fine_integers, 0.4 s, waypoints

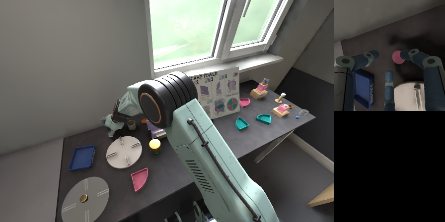R 617 278 54, 41 41 -82, -58 -58 -58, 46, tips 0 -31 147, 27 16 147, -26 15 147. Base. Camera 54 176 669, 64 -29 -71, -41 -91 0
61691,27752,5413,-23609,9787,-3140,4558,0,-3073,14680,2710,1553,14701,-2640,1511,14688,0,0,0

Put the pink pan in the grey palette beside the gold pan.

62141,28111,3760,-23524,9765,-3139,4598,0,-3081,14678,2740,1595,14694,-2655,1511,14685,-16,-12,0
